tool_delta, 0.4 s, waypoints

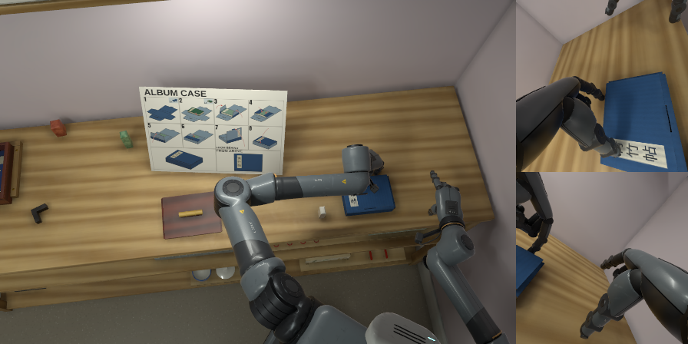R 527 1343 482, 7 85 52, 9 -53 85, 71, tips 17 -13 122, 29 105 124, 6 43 75, -13 40 67. L 331 1385 552, -13 99 -10, -77 -17 -61, 57, tips 16 3 124, 28 -96 125, 6 -44 75, -13 -40 67. Base. Camera 2209, 0 93 38, 100 0 0

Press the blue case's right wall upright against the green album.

R516509513501508504499t500500500i500501499m500500500r500499500 L500501501502500500499t500499500i500501500r500500500 B500500500
